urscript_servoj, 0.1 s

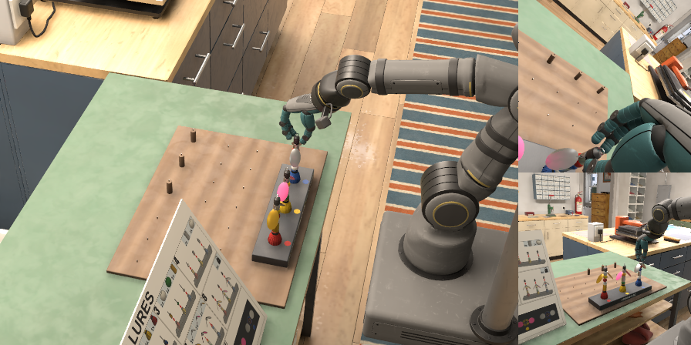R joints -7 -31 -13 133 -26 44 32, 367 -73 148, 0 0 -100, 90 -43 0, 16, tips 13 25 104, 20 54 105, 5 54 105. Torso joints 447. Base. Camera 171 1218 1232, 15 -72 -67, -97 -23 3
servoj([-0.1166, -0.5374, -0.2224, 2.3157, -0.4539, 0.7767, 0.5625])
rq_move(204)
set_thumb([0.013, 0.025, 0.104])
set_index([0.020, 0.054, 0.105])
set_middle([0.005, 0.054, 0.105])
set_torso([0.447])
set_base([0.000, 0.000, 0.0000])

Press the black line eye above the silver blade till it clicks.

servoj([-0.1192, -0.5403, -0.2229, 2.3020, -0.4493, 0.7926, 0.5560])
rq_move(202)
